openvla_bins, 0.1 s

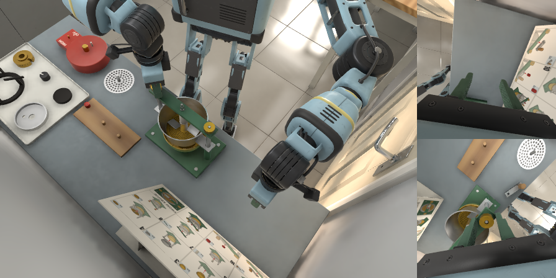R -142 -143 800, -2 43 90, -22 -88 42, 40. L 141 139 749, -2 43 90, -65 68 -34, 60. Base. Camera 884, 3 -43 -90

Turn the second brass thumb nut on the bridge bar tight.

128 128 128 130 111 92 93 128 128 128 128 128 128 138 128 128 128
